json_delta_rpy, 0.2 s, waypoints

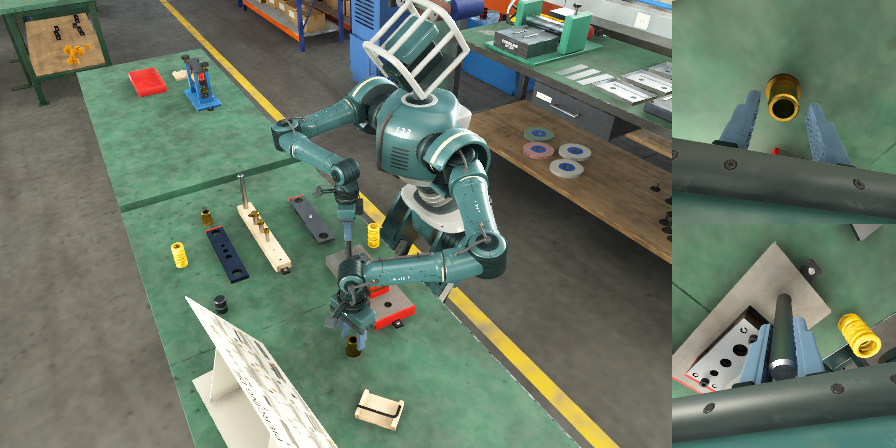R 314 88 123, -1 0 -100, -50 -87 0, 20. L 459 378 49, 0 0 -100, 25 -97 0, 46. Base. Camera 860 1150 1067, -34 -72 -61, -89 46 -4

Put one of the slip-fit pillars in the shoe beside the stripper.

{"right": {"position": {"x": -0.7, "y": -0.8, "z": -11.2}, "rotation": {"roll": 0.0, "pitch": -0.5, "yaw": -0.5}, "grip": 0.27}, "left": {"position": {"x": -0.6, "y": 0.5, "z": -17.6}, "rotation": {"roll": 0.1, "pitch": 0.1, "yaw": 0.0}, "grip": 0.01}}
